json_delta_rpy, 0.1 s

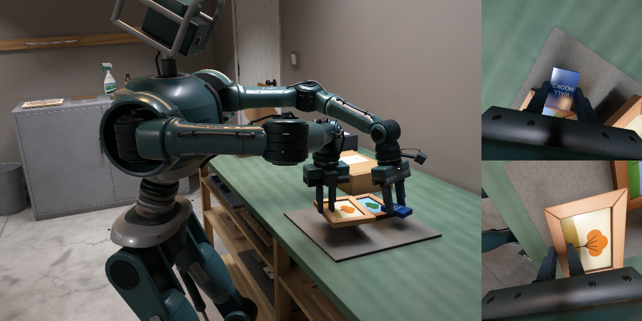R 418 51 85, 1 1 -100, 91 42 1, 19. L 600 136 62, 17 -13 -98, -61 -79 0, 44. Base. Camera 488 -1003 560, -26 92 -30, 97 26 -5

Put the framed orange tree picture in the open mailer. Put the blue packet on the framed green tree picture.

{"right": {"position": {"x": 4.0, "y": -16.7, "z": 9.2}, "rotation": {"roll": -0.2, "pitch": 0.0, "yaw": -4.3}, "grip": 0.00}, "left": {"position": {"x": -14.6, "y": 24.1, "z": -0.5}, "rotation": {"roll": 0.1, "pitch": 0.2, "yaw": -4.5}, "grip": 0.38}}
